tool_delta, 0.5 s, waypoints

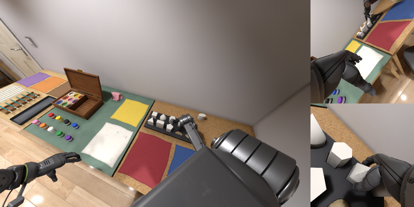R 204 685 440, 0 100 -1, 37 1 93, 50, tips 13 11 105, 19 73 106, 5 74 105, -9 34 52, -18 33 46. L -388 534 108, 0 100 0, -60 0 -80, 81, tips 13 10 103, 18 -89 104, 3 -90 105, -11 -90 102, -24 -88 86. Base. Camera 1496, 0 72 69, 100 0 0

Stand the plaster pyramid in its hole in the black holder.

R500501462500500500519t500488499i501507499m500505500r500500503l500500502 L500499500500500500500t500500500i500500500m500500500l500500500 B500500500
